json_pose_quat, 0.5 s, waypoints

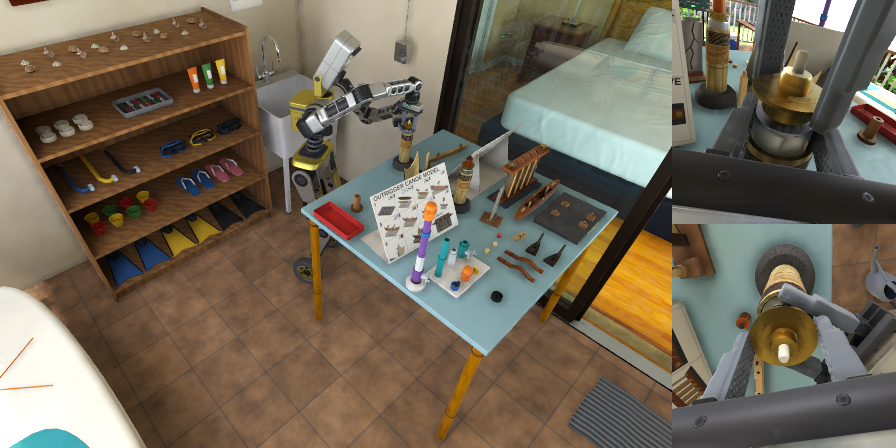R 466 82 1158, 0 0 -100, -94 34 0, 55. L 469 78 1127, 50 -86 -4, -86 -50 0, 46. Base. Camera 832 -1802 2211, -28 68 -68, 93 38 0
{"right": {"position": [0.466, 0.082, 1.158], "rotation": [0.002, -0.576, 0.817, -0.002], "gripper": 0.055}, "left": {"position": [0.469, 0.078, 1.127], "rotation": [0.345, 0.625, -0.358, 0.602], "gripper": 0.046}, "base": [0.000, 0.000, 0.000]}

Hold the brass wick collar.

{"right": {"position": [0.466, 0.081, 1.159], "gripper": 0.072}, "left": {"gripper": 0.036}}
